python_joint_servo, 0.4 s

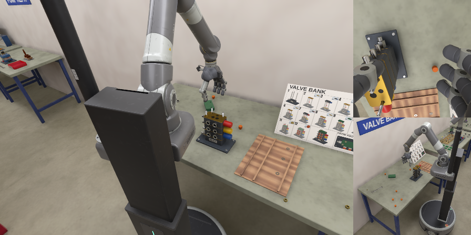R joints -10 31 -17 114 2 42 -1, 548 -46 242, 0 -2 -100, 90 -44 1, 84, tips 0 -55 176, 30 52 178, 0 52 178, -30 53 178. Torso joints 938. Base. Camera -457 -360 860, 71 40 -59, 41 -90 -12
arm.servo_j([-0.166, 0.537, -0.297, 1.996, 0.032, 0.742, -0.010])
arm.gripper.move(0.084)
arm.move_thumb(0.000, -0.055, 0.176)
arm.move_index(0.030, 0.052, 0.178)
arm.move_middle(0.000, 0.052, 0.178)
arm.move_ring(-0.030, 0.053, 0.178)
torso.move(0.938)
base.move(0.000, 0.000, 0.000)

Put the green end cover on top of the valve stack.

arm.servo_j([-0.237, 0.813, -0.320, 1.681, 0.126, 0.802, 0.263])
arm.gripper.move(0.085)
arm.move_thumb(0.000, -0.056, 0.176)
arm.move_index(0.030, 0.053, 0.178)
arm.move_middle(0.000, 0.053, 0.178)
